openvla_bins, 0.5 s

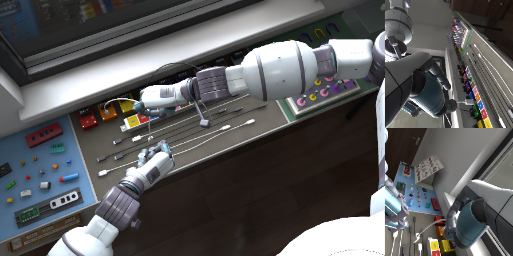R -129 -44 1126, -34 32 88, -94 -19 -29, 0, tips 24 49 134, 28 65 136, 9 56 79. L -118 66 1115, -22 -43 88, -89 45 0, 14, tips 21 -34 153, 23 -82 155, 9 -54 92. Base. Camera 1299, 0 -37 -93

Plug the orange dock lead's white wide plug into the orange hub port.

129 129 128 128 128 128 0 128 128 128 128 128 128 128 128 128 128 128 128 128 128 128 30 128 128 128 128 128 128 128 128 128 128 128 128
